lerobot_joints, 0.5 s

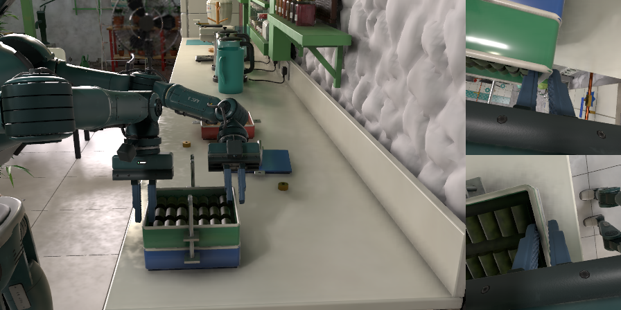R joints 106 40 -110 117 -86 89 -16, 389 -188 92, -1 -22 -97, -100 0 1, 14. L joints 79 8 -84 56 -62 54 -56, 569 -116 93, 0 -76 -64, 100 0 -1, 14. Torso joints 507. Base. Camera 504 -1078 534, 6 94 -34, 100 -6 0
{"right_j1.pos": 106.2, "right_j2.pos": 40.5, "right_j3.pos": -110.1, "right_j4.pos": 117.3, "right_j5.pos": -86.3, "right_j6.pos": 88.7, "right_j7.pos": -15.5, "right_grip.pos": 13, "left_j1.pos": 78.8, "left_j2.pos": 7.9, "left_j3.pos": -83.9, "left_j4.pos": 56.2, "left_j5.pos": -62.0, "left_j6.pos": 53.7, "left_j7.pos": -56.2, "left_grip.pos": 13, "t1.pos": 506.6, "forward.pos": 0.0, "left.pos": 0.0, "turn_left.pos": 0.0}

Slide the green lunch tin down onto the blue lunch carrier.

{"right_j1.pos": 111.4, "right_j2.pos": 40.4, "right_j3.pos": -108.5, "right_j4.pos": 116.7, "right_j5.pos": -81.0, "right_j6.pos": 91.8, "right_j7.pos": -17.1, "right_grip.pos": 13, "left_j1.pos": 82.6, "left_j2.pos": 8.7, "left_j3.pos": -83.1, "left_j4.pos": 58.5, "left_j5.pos": -61.4, "left_j6.pos": 55.9, "left_j7.pos": -52.4, "left_grip.pos": 13, "t1.pos": 505.7, "forward.pos": 0.1, "left.pos": -0.1, "turn_left.pos": 0.0}
